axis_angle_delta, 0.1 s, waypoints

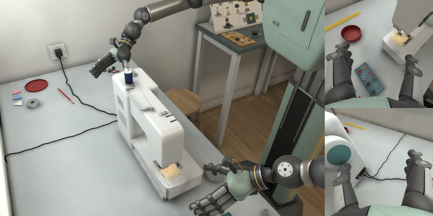R 675 -317 960, 60 62 -51, 72 -70 0, 126, tips 0 -79 143, 23 74 147, 0 74 147, -23 73 146. L 518 261 909, 65 -46 -61, -58 -82 0, 126, tips 0 75 145, 23 -74 147, 0 -74 147, -23 -74 147. Base. Camera 777 636 1553, -26 -73 -63, -95 32 1

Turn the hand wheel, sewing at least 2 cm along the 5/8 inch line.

right position: 2.2 1.5 1.1; rotation: 0.16 -0.22 -0.96 0.9; thumb: 0.0 -0.9 -0.5; index: 0.0 0.0 0.0; middle: 0.0 0.0 0.0; ring: 0.0 0.0 0.0
left position: 0.0 0.2 0.0; rotation: -1.00 -0.05 -0.04 0.2; thumb: 0.0 0.0 0.0
base: 0.0 0.0 0.0
